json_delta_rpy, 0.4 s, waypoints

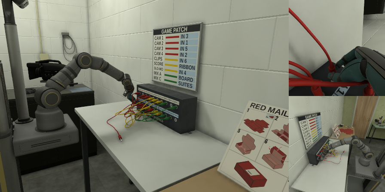R 634 134 76, 61 -25 -75, -2 94 -33, 0, tips 15 32 103, 14 52 105, 6 38 53. Base. Camera -21 -1065 459, 50 83 -24, 86 -51 1

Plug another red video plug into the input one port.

{"arm": {"position": {"x": 18.6, "y": -5.2, "z": 2.0}, "rotation": {"roll": -0.1, "pitch": -0.6, "yaw": -0.5}, "thumb": {"thumb_x": 6.2, "thumb_y": 40.5, "thumb_z": -30.8}, "index": {"index_x": 10.8, "index_y": -44.1, "index_z": -35.2}, "middle": {"middle_x": 0.0, "middle_y": 0.0, "middle_z": -1.0}}}
